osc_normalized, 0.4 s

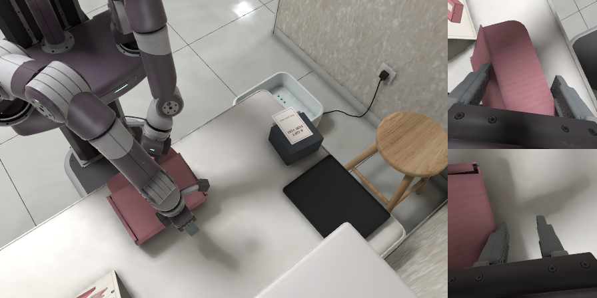R 535 17 765, 20 16 -97, 98 -2 20, 43. L 362 -9 830, 11 -56 -82, -77 48 -43, 94. Base. Camera 833 -118 1754, -37 31 -88, 61 80 2

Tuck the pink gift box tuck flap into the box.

[0.000, 0.000, 0.000, 0.000, 0.000, 0.000, 0.05, -0.039, -0.003, -0.004, 0.000, 0.000, 0.000, -1.00, 0.000, 0.000, 0.000]
